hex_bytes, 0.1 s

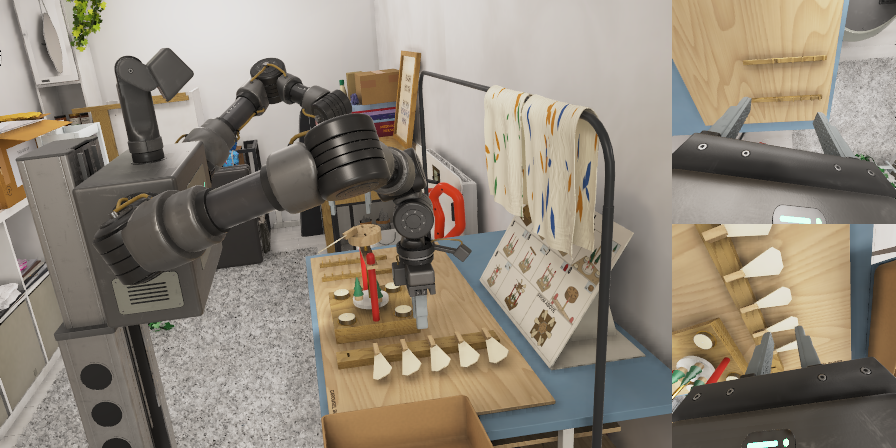R 104 534 971, 0 100 2, 2 2 -100, 31. L -10 476 1508, 0 100 0, -98 0 20, 88. Base. Camera 1407, -3 32 95, 99 11 0

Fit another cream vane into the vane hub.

7737D082D80B803A27BF4800800800800800800342800800800
